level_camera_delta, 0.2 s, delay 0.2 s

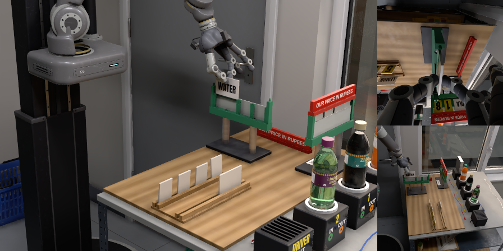R 137 596 2032, 36 91 -19, 67 -11 73, 1, tips 0 -13 176, 30 104 172, 0 10 179, -30 100 173. Base. Camera 865, 0 36 93, 100 -1 0

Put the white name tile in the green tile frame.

R500519500500500500499t500505498i500500500m500492497
